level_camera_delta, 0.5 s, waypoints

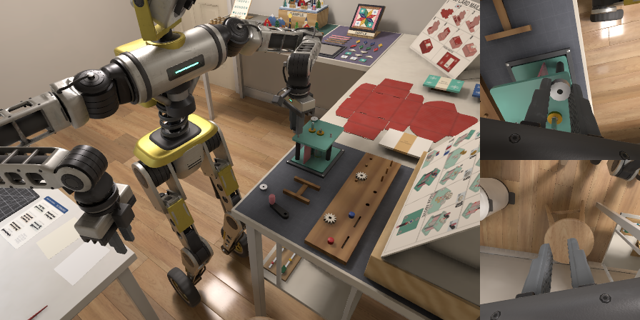R -284 521 370, 0 100 0, 26 0 97, 20. L 135 565 803, 0 100 -1, -44 0 90, 22. Base. Camera 715, -5 65 76, 100 8 0

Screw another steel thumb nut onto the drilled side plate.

L511508509501470500479 B500500500
